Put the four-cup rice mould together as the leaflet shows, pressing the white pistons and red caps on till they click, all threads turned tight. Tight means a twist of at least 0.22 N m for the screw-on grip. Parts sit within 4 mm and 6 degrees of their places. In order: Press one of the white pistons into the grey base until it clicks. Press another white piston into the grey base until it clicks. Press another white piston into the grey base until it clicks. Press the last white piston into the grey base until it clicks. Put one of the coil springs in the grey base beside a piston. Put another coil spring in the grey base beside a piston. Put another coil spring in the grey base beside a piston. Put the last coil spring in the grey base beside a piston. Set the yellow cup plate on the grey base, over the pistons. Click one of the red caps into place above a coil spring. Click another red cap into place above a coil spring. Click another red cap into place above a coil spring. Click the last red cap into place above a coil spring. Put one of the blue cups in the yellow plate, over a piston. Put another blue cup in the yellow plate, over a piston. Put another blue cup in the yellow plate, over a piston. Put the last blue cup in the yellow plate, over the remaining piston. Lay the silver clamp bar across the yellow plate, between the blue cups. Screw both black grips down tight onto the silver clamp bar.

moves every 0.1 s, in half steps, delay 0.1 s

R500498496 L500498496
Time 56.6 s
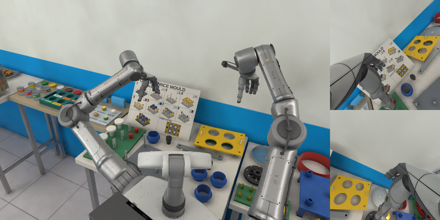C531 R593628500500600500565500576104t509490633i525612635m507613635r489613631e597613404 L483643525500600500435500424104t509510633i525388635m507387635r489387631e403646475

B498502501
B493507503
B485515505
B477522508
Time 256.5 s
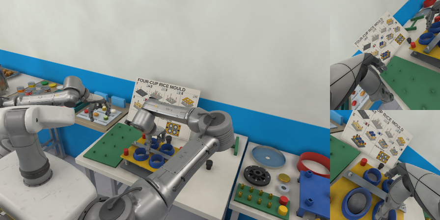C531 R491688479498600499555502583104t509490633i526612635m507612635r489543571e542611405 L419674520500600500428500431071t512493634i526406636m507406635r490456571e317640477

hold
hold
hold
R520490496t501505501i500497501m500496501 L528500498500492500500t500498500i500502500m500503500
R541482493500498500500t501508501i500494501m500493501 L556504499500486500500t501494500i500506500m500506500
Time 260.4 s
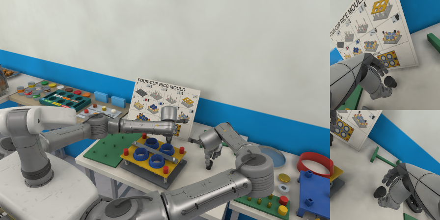C531 R560708476500600500552500585040t514523634i525579635m507578635r489543572e564626374 L510708525500600500507500400039t514477634i526422635m507423635r489456571e424662479

R496510498t500503500i500496500m500495500 L497510496t501497500i500505500m500505500
R496504500500498500500t500503500i500496500m500495500 L497504496t501497500i500505500m500505500
Ri500496500m500495500 L496500498500502500500t501497500i500505500m500505500
R496498498500498500500t500503500i500496500m500495500 Lt501496500i500505500m500505500
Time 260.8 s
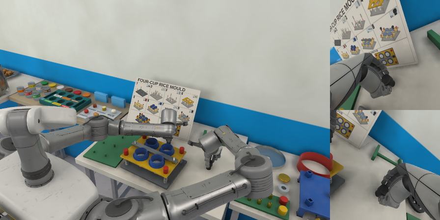C531 R560710476500600500552500586032t515526634i525575635m507573635r489543572e564627375 L510710525500600500507500400030t515474634i526427635m507428635r489456571e424663479

R496498498500496500500t500498500i500496500m501500500 L496498498500502500500t500497499i500501499m500501499
Ri500496500m500501499 L496500498500504500500t501489498i499504499m499504498r500500497
R498496499500498500500t500501500i500501500m500498499 L496496498t502481495i499507498m499507497
R495478497501498498500t501510498i500499499m499494498r500500498 L495474497501504498500t502480495i499509498m499508497r500500497
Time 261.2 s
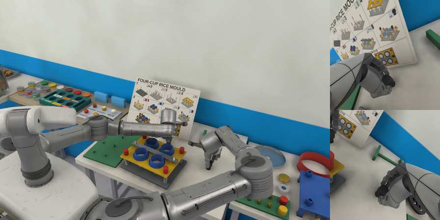C531 R560710476500600500550500587030t514525634i525570635m507571635r489543572e565627374 L510710525500600500504500400028t515473634i526429635m507429635r489456571e423663479

R488456496501496498500t502517497i499496499m500492498r500500497 L489448495501506498500t501481495i499511497m500510497r500500497
R467438490500494500500t501510498i500496499m500495499r500500497 L469424481500512500500t501481495r500500497e466472528
R446428487500494500500t501510498i499495499m500494498r500500497 L450414466500516500500t501481495r500500497e447474536
R430428483500492500500t501511497i499494498m500492497r500500497 L434418457500516500500t501481495r500499497e433480536
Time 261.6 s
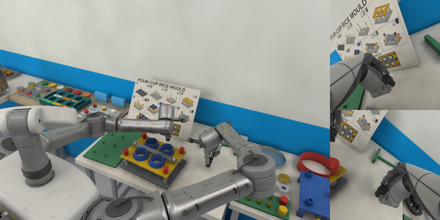C531 R556701475500600500547500588027t515528634i526571635m507571635r489543569e565621372 L506699522500600500498500400026t515472634i526429635m507430635r489456566e414659485

R422434482500490500500t501513497i499493498m499491497r500500497 L425428452499516502500t501481495r500499497e430482533
R418442482499490502500t501516496i499493498m499491497r500500497 L422438446497518501500t501481495r500499497
R416446481499492502500t501518495i499492498m499490496r500501497 L420444445497518501500t501481495r500499497e421476528
R412450479500492500500t501519495m500490496r500501497 L416450443499518502500t501481495e413446531
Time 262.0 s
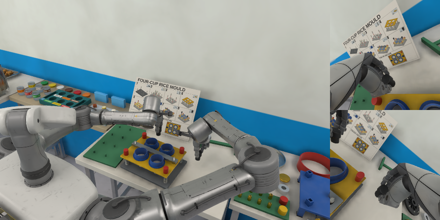C531 R539688471500600501541500591026t515528634i525570635m506570635r489544565e564613370 L491684511501600501485501401026t515472634i526430635m507430635r489455562e398655492

R410454478500490500500t501519495r500501497 L412456439499518502500t501481495r500499498e410418529
R410462478497490501500t501519495 L410470438496518503500t501481495r500499499e407424521
R418474480497492501500t501519495r500501498 L416484441496516503500t501481495e414436511
R442492487t501519495 L438508458496512503500t501481495e436468504
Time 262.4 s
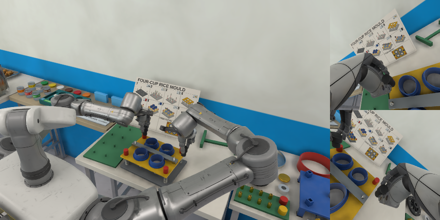C531 R521679467500600500535500594026t515528634i526570635m507569635r489545562e561608373 L473677499501600501472502404026t515472634i526430635m507430635r489454560e378640496

R466506492500496500500t501519495r500502499 L463524475497508501500t501481495e460500500
R487512496t501518495 L486524488497504501500t501481495e485512499
R495508497t501518495 Lt501481495e496502500
Rt501518495 L499500497t501481495
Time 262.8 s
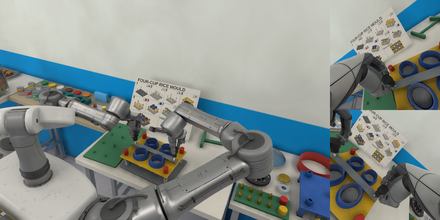C531 R515680465500600500533500594026t515528634i526570635m507569635r489547560e560608375 L467680494500600501467501406026t515472634i526430635m507430635r489454560e373640496

Rt501518495 Lt501481495
Rt501518495 Lt501481495
Rt501518495 Lt501481495
Rt501518495 Lt501481495
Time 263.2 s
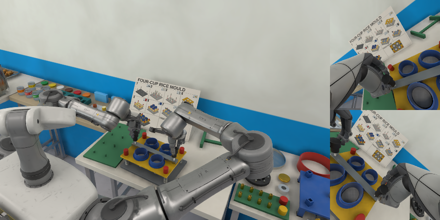C531 R514680465500600500533500595026t515528634i526570635m507569635r489547560e560608375 L466680494500600500467500405026t515472634i526430635m507430635r489454560e373640496

Rt501518495 Lt501481495
R501498498t500518495 L502498496t501481495
R502500496t500518495 Lt501481495
Rt500518495 Lt501481495
R499498497t500518495 Lt501481495
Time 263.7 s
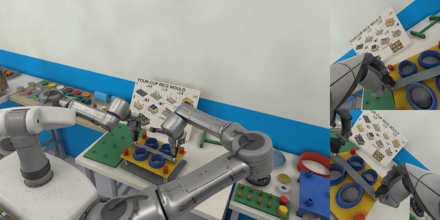C531 R515681465500600500533500595026t515528634i526570635m507569635r489547560e560608375 L467680494500600500467500405026t515472634i526430635m507430635r489454560e373640496

Rt500518495 Lt501481495
Rt500518495 Lt501481495
Rt500518495e493482505 Lt501481495
Rt500518495e482456509 Lt501481495
R496498498t500518495e474442512 Lt501481495i498511497
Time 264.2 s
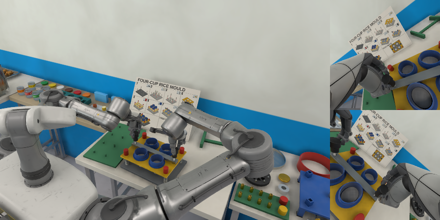C531 R515681465500600500533500594026t515528634i526570635m507569635r489547560e560607375 L467680494500600500467500405026t515472634i526430635m507430635r489454560e373640496

Rt500518495e470438512 Lt501481495
Rt500518495e464438514 Lt501481495
Rt500518495e462438515 Lt501481495
Rt500518495e458440517 Lt501481495
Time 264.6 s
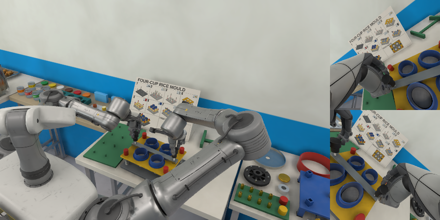C531 R515681465500600500533500595026t515528634i526570635m507569635r489547560e554593377 L467681494500600500467500405026t515472634i526430635m507430635r489454560e373640496

Rt500518495e469458514 L499498497t501481495
Rt500518495 Lt501481495
R501498498t500518495 Lt501481495
Rt500518495 Lt501481495
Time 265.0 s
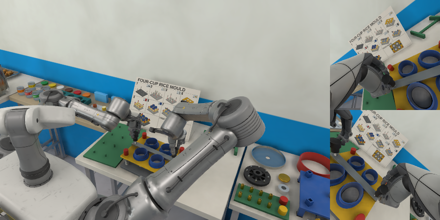C531 R515681465500600500533500595026t515528634i526570635m507569635r489547560e548584379 L467681494500600500467500405026t515472634i526430635m507430635r489454560e373640496

Rt500518495 Lt501481495
Rt500518495 Lt501481495
R498502499t500518495 L498502499t501481495
R500506500t500518495 L497508501t501481495
R500508500t500518495 L497510501t501481495
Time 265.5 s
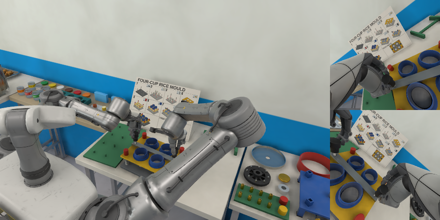C531 R515681465500600500533500594026t515528634i526570635m507569635r489547560e548585379 L467681494500600500467500405026t515472634i526430635m507430635r489454560e373640496

R500508500t499518495m500489496 L498508499t501481495
R499512497t499518495 L498512499t501481495
R499516497t499518495 L499516497t501481495
R499514497t499518495 L499512497t501481495
